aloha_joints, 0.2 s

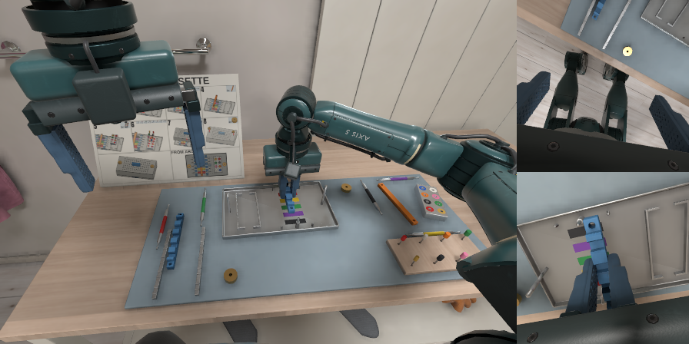R joints 66 49 -64 105 -103 102 -114, 452 -231 917, 0 -1 -100, 25 97 -1, 13. L joints 121 19 -87 101 -58 96 -96, 352 17 1140, 0 0 -100, 0 -100 0, 110. Torso joints 374. Base. Camera 109 -29 1311, 71 -27 -65, -35 -94 0
[2.115, 0.329, -1.526, 1.760, -1.021, 1.681, -1.669, 1.00, 1.158, 0.847, -1.112, 1.836, -1.800, 1.779, -1.989, 0.12, 0.374, 0.000, 0.000, 0.000]

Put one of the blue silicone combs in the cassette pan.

[2.114, 0.329, -1.526, 1.762, -1.021, 1.680, -1.668, 1.00, 1.127, 0.807, -1.139, 1.824, -1.841, 1.738, -1.967, 0.00, 0.374, 0.000, 0.000, 0.000]
